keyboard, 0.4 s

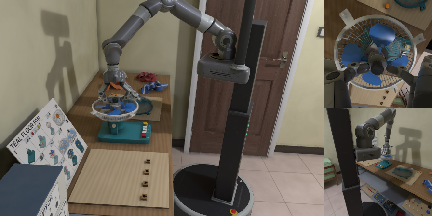R -211 604 1360, 6 100 1, 97 -6 22, 41, tips 0 -33 158, 30 122 159, 0 31 160, -30 123 159. Base. Camera 805, 2 42 91, 100 -6 0

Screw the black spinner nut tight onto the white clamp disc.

> q1 x10 thumb 0 8 0 index 0 -1 2 middle 0 -7 0
